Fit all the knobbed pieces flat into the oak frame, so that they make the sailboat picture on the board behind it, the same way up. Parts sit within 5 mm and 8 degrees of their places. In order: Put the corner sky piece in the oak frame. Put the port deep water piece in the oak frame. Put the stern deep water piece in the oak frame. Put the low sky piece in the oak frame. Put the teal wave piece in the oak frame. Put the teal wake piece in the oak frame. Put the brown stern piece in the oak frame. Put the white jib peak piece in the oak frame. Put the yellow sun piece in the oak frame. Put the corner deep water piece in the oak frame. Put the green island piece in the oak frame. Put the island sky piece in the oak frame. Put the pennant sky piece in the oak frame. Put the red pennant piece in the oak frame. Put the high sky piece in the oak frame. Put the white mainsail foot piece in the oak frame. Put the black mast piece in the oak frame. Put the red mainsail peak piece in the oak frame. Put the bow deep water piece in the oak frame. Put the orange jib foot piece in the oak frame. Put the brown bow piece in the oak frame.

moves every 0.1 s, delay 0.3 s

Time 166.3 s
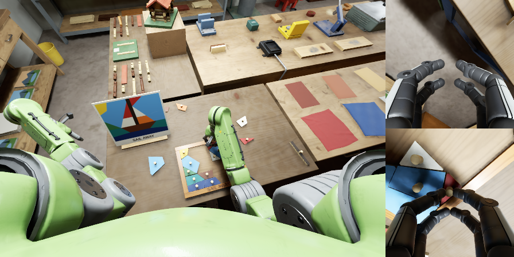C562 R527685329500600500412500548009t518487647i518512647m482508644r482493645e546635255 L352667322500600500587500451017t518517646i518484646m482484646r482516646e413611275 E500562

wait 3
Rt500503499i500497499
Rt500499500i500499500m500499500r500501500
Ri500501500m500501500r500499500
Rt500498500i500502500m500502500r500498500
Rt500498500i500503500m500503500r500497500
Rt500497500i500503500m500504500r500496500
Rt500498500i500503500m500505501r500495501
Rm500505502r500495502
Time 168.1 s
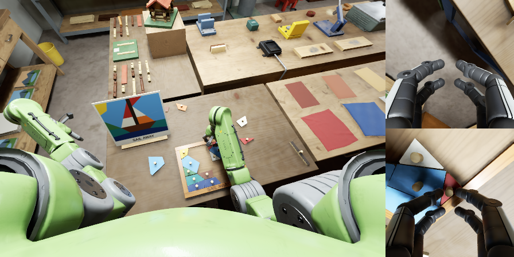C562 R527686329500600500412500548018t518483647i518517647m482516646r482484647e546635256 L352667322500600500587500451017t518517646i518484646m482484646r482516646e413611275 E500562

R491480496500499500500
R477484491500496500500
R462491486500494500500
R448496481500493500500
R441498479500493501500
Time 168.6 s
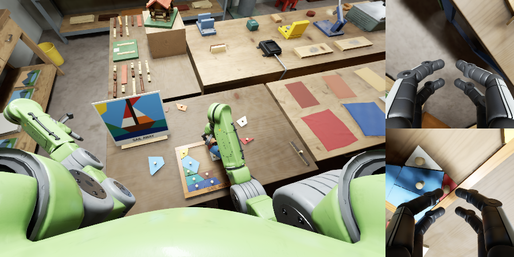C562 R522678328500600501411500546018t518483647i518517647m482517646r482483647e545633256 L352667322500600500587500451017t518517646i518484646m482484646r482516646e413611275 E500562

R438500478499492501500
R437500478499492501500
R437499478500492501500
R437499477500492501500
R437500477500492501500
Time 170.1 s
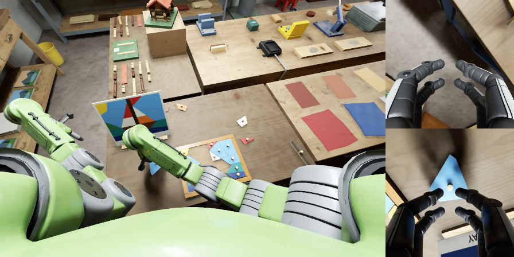C562 R451679303501600500401501515018t518483647i518517647m482517647r482483647e516629265 L353667322500600500587500451017t518517646i518484646m482484646r482516646e414611275 E500562

hold
R501499500
hold
hold
hold
R501507500
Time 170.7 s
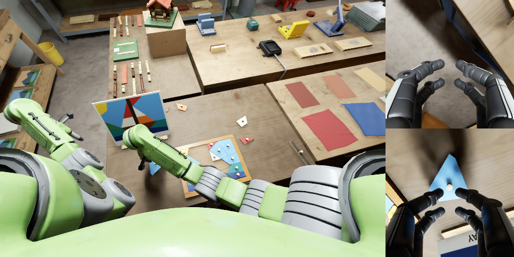C562 R451679304500600500401500515018t518483647i518517647m482517647r482483647e516629265 L352667322500600500587500451017t518517646i518484646m482484646r482516646e413611275 E500562

R500515500
R501518499
R501516499t500503500i500497500m500497500r500502500
R501511499t500504499i500495499m500496499r500505499
R501506499t500502500i500498500m500498500r500502500
R501502499
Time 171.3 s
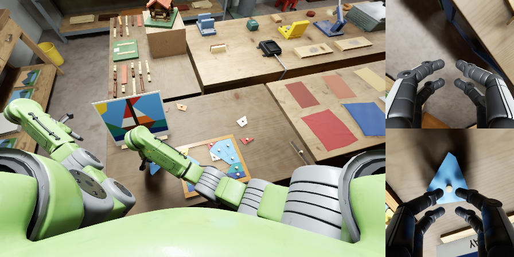C562 R450685304501600500401501515018t518483647i518517647m482517646r482483647e517631265 L352667322500600500587500451017t518517646i518484646m482484646r482516646e414611275 E500562

hold
hold
Rt500503500i500497500m500498500r500503500
Rt500505500i500495500m500495500r500505500
Rt500506500i500495500r500505500
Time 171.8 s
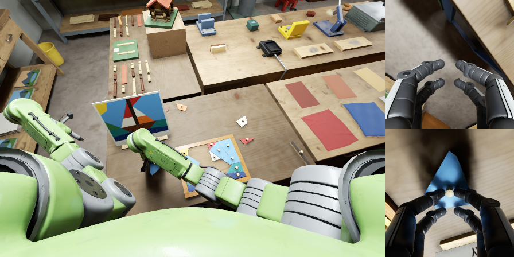C562 R450688304500600500401500515012t518486647i518514647m482514646r482486647e517631265 L352667322500600500587500451017t518517646i518484646m482484646r482516646e413611275 E500562

Rt500500499i500500499m500495500r500505500
Ri500500499m500495500r500505500
Rm500495500r500505500
Rt500503499i500497499m500499499r500502499
Rt500507498i500492497m500494497r500506497
Ri500491497r500507496
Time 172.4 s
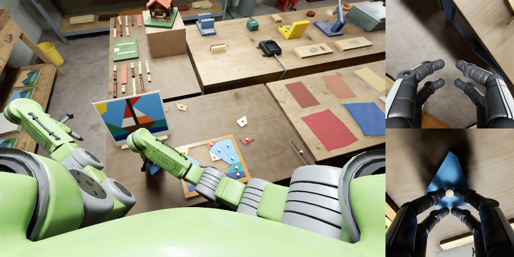C562 R450688304500600500401500515011t518487647i518514647m482508647r482493647e517631265 L352667322500600500587500451017t518517646i518484646m482484646r482516646e413611275 E500562

Rm500494497
Ri500491497
hold
hold
R501493499
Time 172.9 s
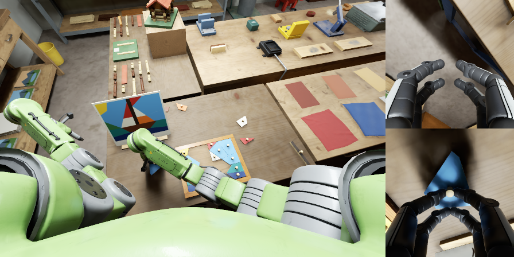C562 R450688304500600500401500515008t518488646i518513647m482507646r482495646e517631265 L352667322500600500587500451017t518517646i518484646m482484646r482516646e413611275 E500562

R501486499
R503476500500497500500
R506471501500492500500
R513476503500480500500
R520486505500467500500
R527495506500456499500
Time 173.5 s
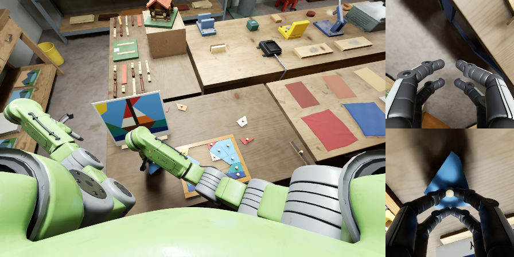C562 R451681304500600500401500512008t518488647i518513647m482507646r482495646e517630265 L352667322500600500587500451017t518517646i518484646m482484646r482516646e414611275 E500562

R531499507500449499500
R533500505500446499500
R534500504500446500500
R535499503500446500500
R536499502501446499500
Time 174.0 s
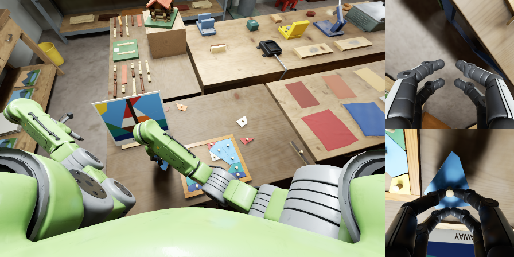C562 R463676308500600500417500445008t518488647i518513647m482507646r482495646e526629263 L352667322500600500587500451017t518517646i518484646m482484646r482516646e413611275 E500562

R538500502501445499500
R540501501500445499500
R541500501500446499500
R541500502501447499500
R539502502501452500500
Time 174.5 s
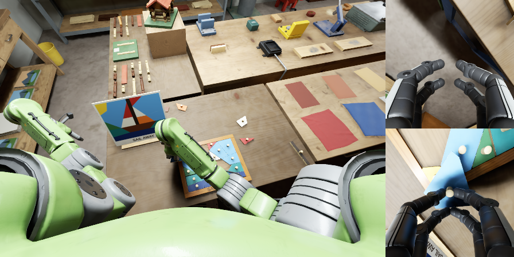C562 R481676310499600500499500400008t518488647i518513647m482507646r482495646e538628256 L352667322500600500587500451017t518517646i518484646m482484646r482516646e413611275 E500562

R534503502500459500500
R523504501500472499500e508489491 Le500501500
R512504500500485499500
hold
R502501499
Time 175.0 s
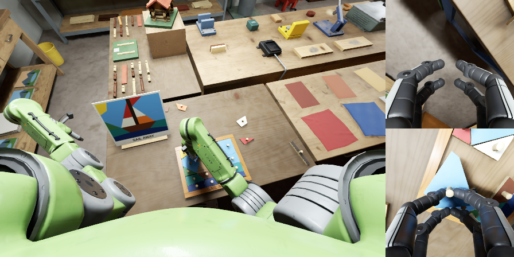C562 R500677311499600500574501433008t518488647i518513647m482507646r482495646e546624249 L352667322500600500587500451017t518517646i518484646m482484646r482516646e413612275 E500562

R501499499501500500500
hold
hold
R501500499
hold
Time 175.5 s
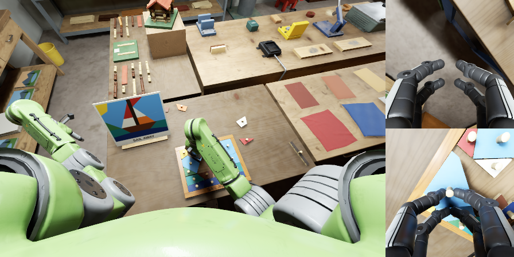C562 R502679311499600500579501439008t518488647i518513647m482507646r482495646e547625248 L352668322500600500587500451017t518517646i518484646m482484646r482516646e413613275 E500562

R501503499
R502508498
R502513498
R501514499500499500500
R500513499
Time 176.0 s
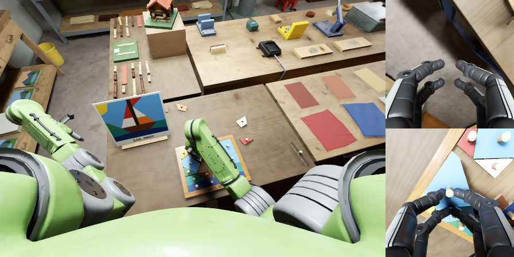C562 R502681311500600500579501439008t518488647i518513647m482507646r482495646e547625248 L352668322500600500587500451017t518517646i518484646m482484646r482516646e413613275 E500562

R500509499
R499505499
R497502500
hold
R499500500
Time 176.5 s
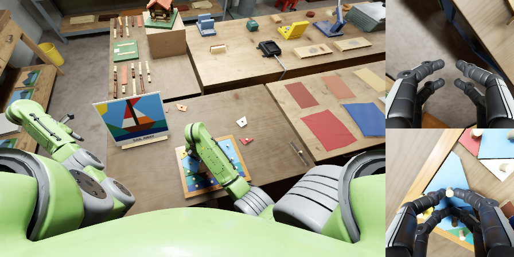C562 R502686311500600500580500440008t518488647i518513647m482507646r482495646e547627248 L352668322500600500587500451017t518517646i518484646m482484646r482516646e413613275 E500562

R500500499
hold
hold
hold
Rt500503499i500496499m500497499r500503499
Rt500501500i500499500m500499500r500501500
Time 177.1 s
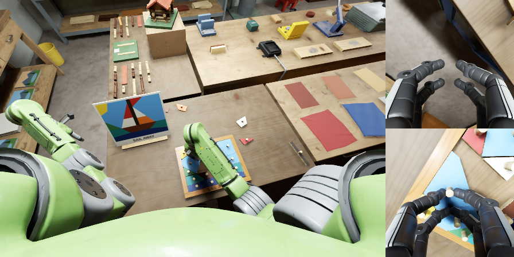C562 R501687311500600500580500440008t518488647i518513647m482507646r482495646e547627249 L352668322500600500587500451017t518517646i518484646m482484646r482516646e413613275 E500562

Rt500499500i500501500m500501500r500499500
Rt500498500i500502500m500502500r500498500
R501500499t500498500m500502500r500498500
Rt500497500i500503500m500503500r500497500
Rt500497500i500503500m500507500r500492500
Ri500502499m500507500r500492500
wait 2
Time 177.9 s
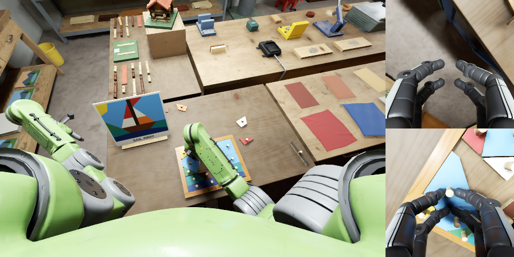C562 R501687311500600500580500440015t518485647i518516647m482510646r482491646e547627249 L352668322500600500587500451017t518517646i518484646m482484646r482516646e413613275 E500562

Rr500498500
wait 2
R501495499
R502490500
R505483502
R510479505
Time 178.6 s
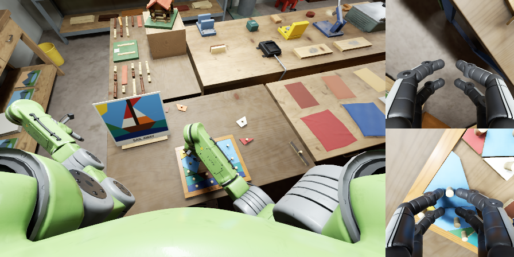C562 R501687311500600500580500440018t518483647i518517646m482517646r482483646e547627248 L352668322500600500587500451017t518517646i518484646m482484646r482516646e413613275 E500562

R524484515500498500500
R538491525500496500500
R551496533500495500500
R558499538500494499500
R562500541500493499500
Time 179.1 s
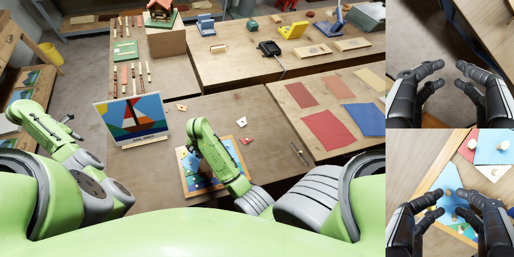C562 R508679316499600500581501441018t518483647i518517646m482517646r482483646e547624250 L352668322500600500587500451017t518517646i518484646m482484646r482516646e413613275 E500562

R562500541500493499500
R562499541501494499500
R562499541501494499500
R563499541501494499500
R562500540501494499500
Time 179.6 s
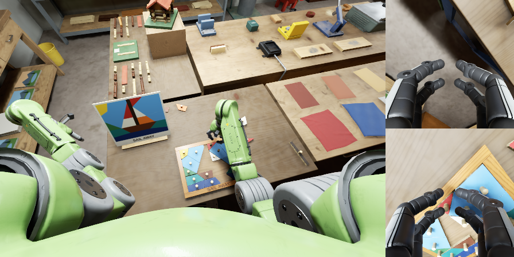C562 R538679336499600499587501451018t518483647i518517646m482517646r482483646e548622262 L352668322500600500587500451017t518517646i518484646m482484646r482516646e413613275 E500562

R556501536501494499500
R547502531501495499500
R531503521501496499500
R517503510
R506502503
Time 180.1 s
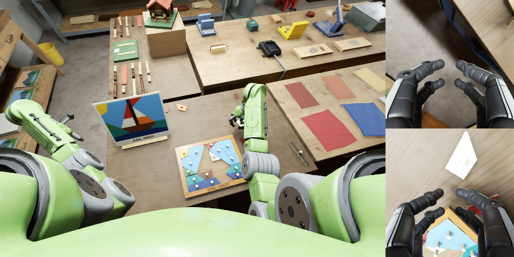C562 R568679356499600499592500460018t518483647i518517646m482517646r482483646e556617282 L352668322500600500587500451017t518517646i518484646m482484646r482516646e413613274 E500562

hold
hold
R501500499
R501501499
R501507499
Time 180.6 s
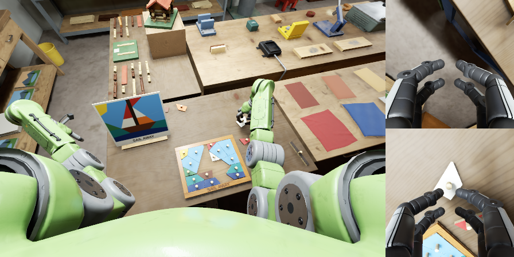C562 R574680361500600499593500462018t518483647i518517646m482517646r482483646e558616286 L352668322500600500587500451017t518517646i518484646m482484646r482516646e413613275 E500562

R500514499
R501517499
R501516499t500503499i500498500m500498500r500502500
R501512499501500500500i500497499m500497499r500503499
R500507499t500506498i500493498m500493498r500507498
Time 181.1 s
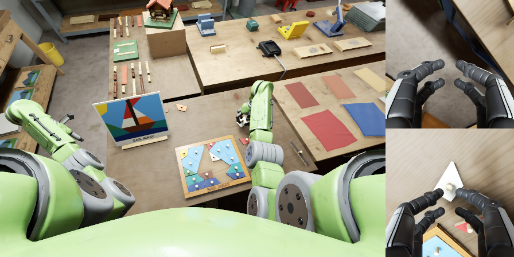C562 R574684361500600499593500462018t518483647i518517646m482517646r482483646e558618286 L352668322500600500587500451017t518517646i518484646m482484646r482516646e413613275 E500562

Rt500499500i500501500m500501500r500499500
Rt500502499i500497499m500497499r500503499
R501500499t500503499i500495499m500496499r500504499
R501500499
Rt500503499
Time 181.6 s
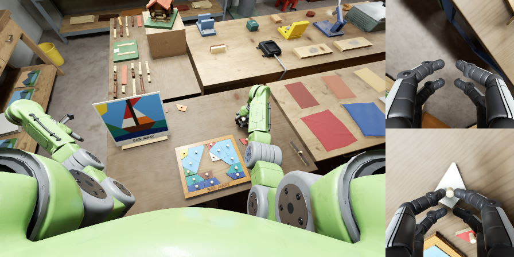C562 R574689361500600500593500462012t518486646i518515645m482513645r482486645e558619285 L352668322500600500587500451017t518517646i518484646m482484646r482516646e413613274 E500562

Rt500504499m500498499r500502499
Ri500496499
Ri500495499
Ri500495498m500499500r500501500
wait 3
R501494499
R500487498
R498476497500503500500
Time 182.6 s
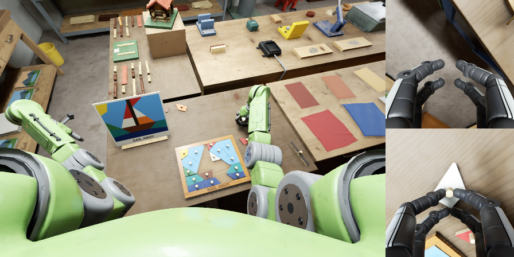C562 R574689361500600500593500462009t518488646i518513645m482508644r482492644e558619285 L352668322500600500587500451017t518517646i518484646m482484646r482516646e413613275 E500562

R493470495500509500500
R482476490500521500500
R471487483499533500500
R462495477499544501500
R459498475500551501500
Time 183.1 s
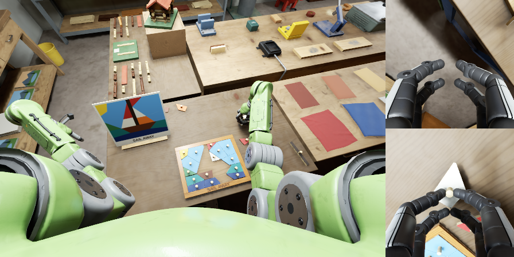C562 R572679359500600501589500454009t518488646i518513645m482508644r482492644e556617282 L352668322500600500587500451017t518517646i518484646m482484646r482516646e413613274 E500562

R459500472500554500500
R462500471499554500500
R466500470499554501500
R469501469499555501500
R472501467499555501500
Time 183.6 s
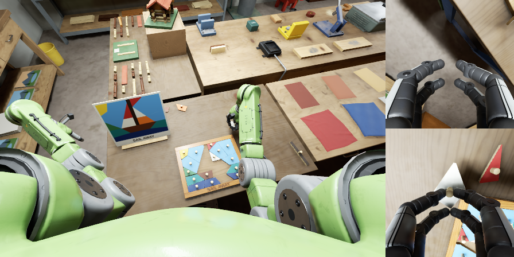C562 R552677347501600501525501403009t518488646i518513645m482508644r482492644e549624269 L352668322500600500587500451017t518517646i518484646m482484646r482516646e413613275 E500562

R475500466500554501500
R477500464500554501500
R478501462499555501500
R479501461499555501500
R479501460499554501500
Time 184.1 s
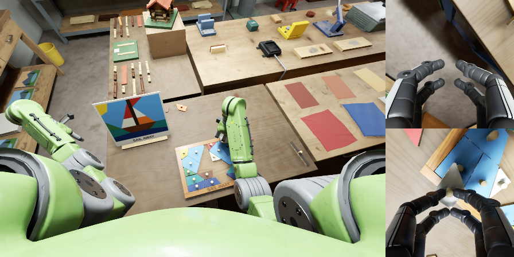C562 R537677331500600501433501425009t518488646i518513645m482508644r482492644e548630254 L352668322500600500587500451017t518517646i518484646m482484646r482516646e413613275 E500562

R479500459499554501500
R479501459499553501500
R480502461499549501500
R483504467499541501500
R489505477499528501500
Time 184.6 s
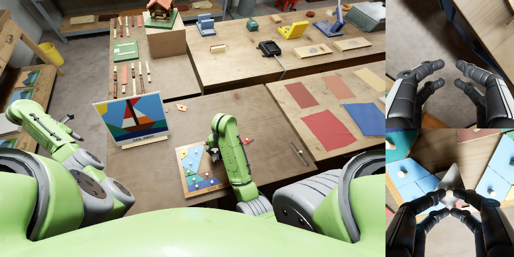C562 R525677311500600501401500514009t518488646i518513645m482508644r482492644e552634239 L352668322500600500587500451017t518517646i518484646m482484646r482516646e413613275 E500562

R494504488499515500500
R498502495499506500500
R500501498
hold
hold
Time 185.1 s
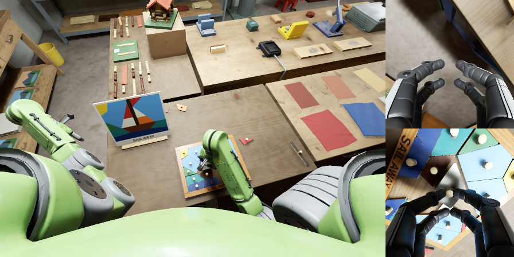C562 R518679299501600500422500563009t518488646i518513645m482508644r482492644e555637235 L352668322500600500587500451017t518517646i518484646m482484646r482516646e413613275 E500562

R501505499500499501500
R501511500500498501500
R501515500
R501515500
R500511499
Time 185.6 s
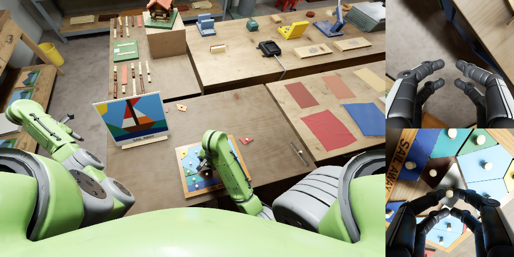C562 R518680299500600500422500562009t518488646i518513645m482508644r482492644e555637234 L352668322500600500587500451017t518517646i518484646m482484646r482516646e413613275 E500562

R499507498
R498503497
R497501497
R498501498
R499501498
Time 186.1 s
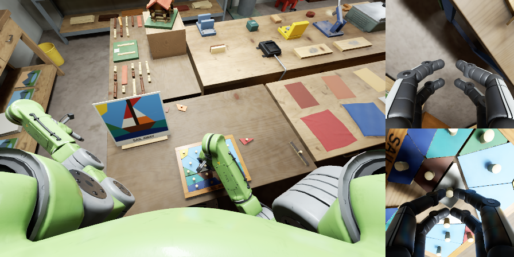C562 R518686299500600500421500562009t518488646i518513645m482508644r482492644e556638233 L352668322500600500587500451017t518517646i518484646m482484646r482516646e413613275 E500562

hold
hold
hold
Rt500502499i500497499
Rt500501500i500499500
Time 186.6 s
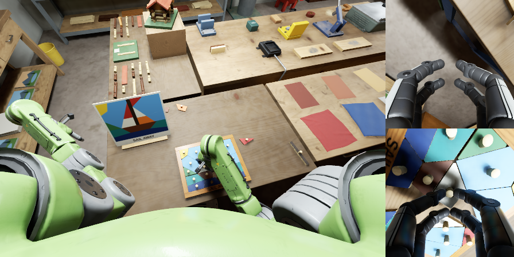C562 R517687298500600500421500562013t518486646i518515646m482509644r482491644e556639234 L352668322500600500587500451017t518517646i518484646m482484646r482516646e413613275 E500562

Rt500499500i500501500m500501500r500499500
Rt500498500i500502500m500502500r500498500
hold
Rm500502500r500498500
Rt500499500m500504501r500496501
Rt500498501i500501501m500505502r500495502
Rm500505502r500495502
Ri500501501m500504502r500496502
Ri500501500m500503501
R501498500
R501494500r500499500
R502487501500499500500
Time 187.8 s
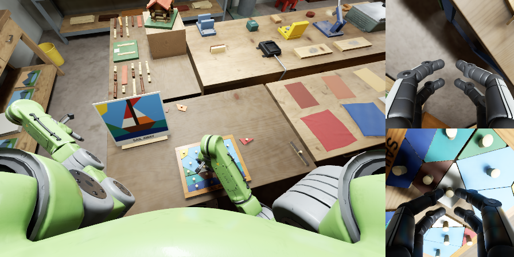C562 R517687298500600500421500562017t518484647i518516647m482516646r482484646e556639234 L352668322500600500587500451017t518517646i518484646m482484646r482516646e413613275 E500562

R504481504500498500500
R509481515500493500500
R516487530500487500500
R523494543500480500500
R530498552500473499500
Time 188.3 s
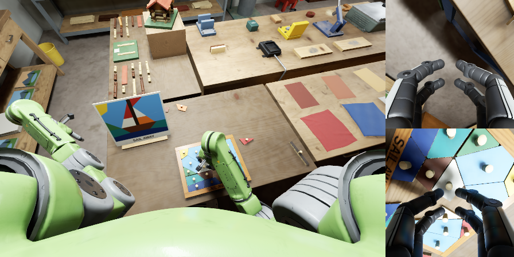C562 R518680302499600500419500558017t518484647i518517646m482516646r482483647e554637236 L352668322500600500587500451017t518517646i518484646m482484646r482516646e413613275 E500562

R535499555501469499500
R540499553501468500500
R547499545501468500500
R553499534501468499500
R559500521502469499500
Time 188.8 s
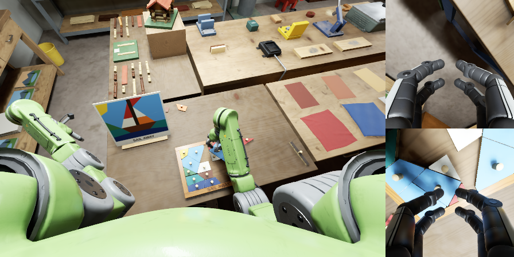C562 R534679327499600499401499515017t518484647i518517646m482516646r482483647e548635254 L352668322500600500587500451017t518517646i518484646m482484646r482516646e413613275 E500562

R563500509502472499500
R565499500501476499500
R566500494501480499500
R567500490501483499500
R567500487500485499500
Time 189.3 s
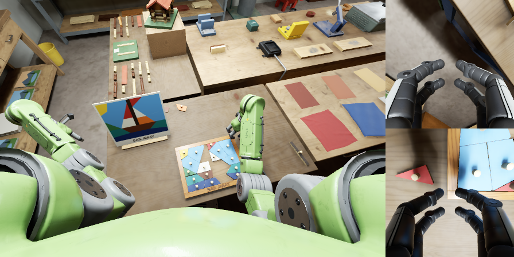C562 R564678337499600500407499464017t518484647i518517646m482516646r482483647e552631263 L352668322500600500587500451017t518517646i518484646m482484646r482516646e413613275 E500562

R567500486500486499500
R566500484500486499500
R565500482500485499500
R566500480500485498500
R566500479500486499500
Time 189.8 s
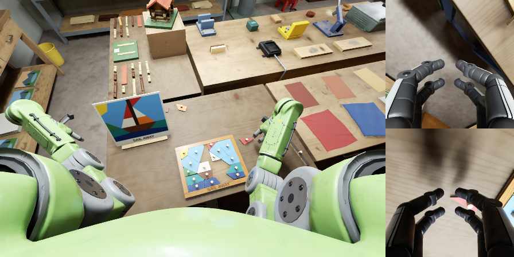C562 R598678331499600500420499439017t518484647i518517646m482516646r482483647e561628266 L352668322500600500587500451017t518517646i518484646m482484646r482516646e413613275 E500562

R565500479500487499500
R562501480500488499500
R554503482500489499500
R541504486501492498500
R524504492501496498500
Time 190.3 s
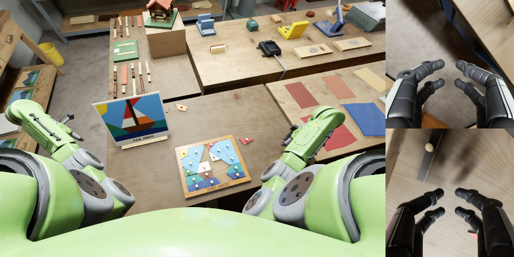C562 R631679321499600500438499422017t518484647i518517646m482516646r482483647e575623270 L352668322500600500587500451017t518517646i518484646m482484646r482516646e412613275 E500562

R511503496500498499500
hold
hold
hold
R500500499
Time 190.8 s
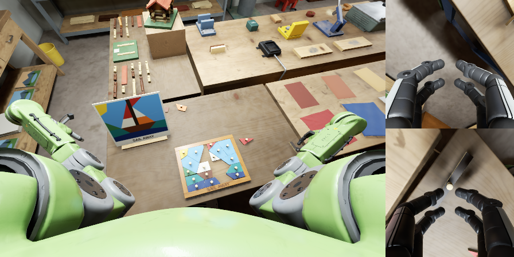C562 R643680318499600500445500417017t518484647i518517646m482516646r482483647e582621271 L352668322500600500587500451017t518517646i518484646m482484646r482516646e412613275 E500562

hold
hold
R500500498
hold
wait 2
R499507500
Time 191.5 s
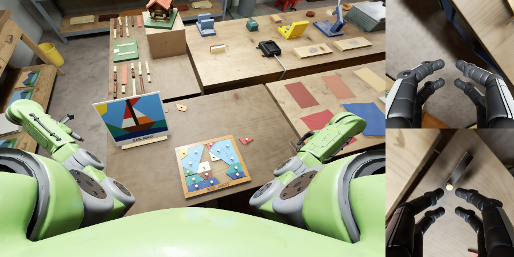C562 R643681317500600500444500417017t518484647i518517646m482516646r482483647e582621271 L352668322500600500587500451017t518517646i518484646m482484646r482516646e412613275 E500562

R499514500
R500517500
R500516499t500502500i500498500m500498500r500503500
R500512499t500503499i500496499m500496499r500504499
R500507499t500506498i500493498m500493498r500507498
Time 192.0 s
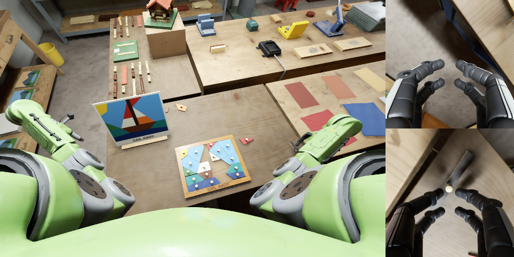C562 R643685318500600500444500417017t518484647i518517646m482516646r482483647e582623271 L352668322500600500587500451017t518517646i518484646m482484646r482516646e412613275 E500562

Rt500501500i500499500m500499500r500501500
Rt500499501i500501501r500499501
Ri500502501m500500501r500500501
Rm500497501r500504501
Rm500496500
Rm500495500r500505500
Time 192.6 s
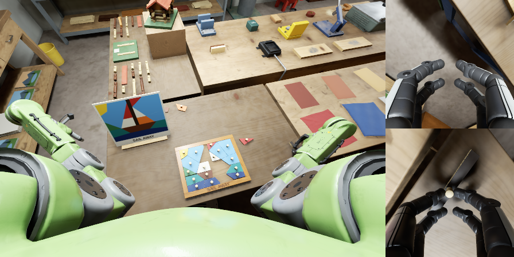C562 R643689318500600500444500417013t518486647i518514646m482513646r482487646e582624271 L352668322500600500587500451017t518517646i518484646m482484646r482516646e412613275 E500562

Rm500495500r500506500
Rm500495500
Rt500503499i500497499m500498499r500503499
Rt500507498i500492498m500493497r500508496
Rt500505500i500495500m500497500r500502499
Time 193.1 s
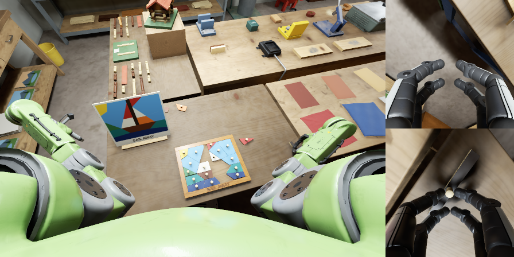C562 R643689318500600500444500417013t518486647i518515647m482508647r482493647e582624271 L352668322500600500587500451017t518517646i518484646m482484646r482516646e412613275 E500562

Rt500501500i500498500m500497499r500504499
Rt500504498i500493497m500492496r500509496
hold
Rt500506498i500492497m500490497r500511496
Rt500506498m500491497
